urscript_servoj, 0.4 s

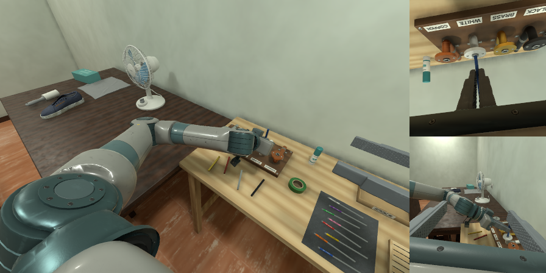R joints 43 39 -29 130 -83 47 -9, 498 -17 346, 13 99 -7, 98 -14 -13, 128. L joints 56 46 -68 126 14 -82 72, 686 213 125, 85 -1 -53, 1 100 0, 6. Torso joints 667. Camera 120 55 601, 58 49 -65, 65 -76 0
servoj([0.7529, 0.6782, -0.4999, 2.2721, -1.4433, 0.8279, -0.1562]) # right
rq_move(0) # right
servoj([0.9823, 0.8024, -1.1863, 2.2032, 0.2502, -1.4284, 1.2580]) # left
rq_move(244) # left
set_torso([0.667])

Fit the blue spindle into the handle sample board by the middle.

servoj([0.9579, 0.8000, -1.1933, 2.1879, 0.2228, -1.4077, 1.2631]) # left
rq_move(255) # left
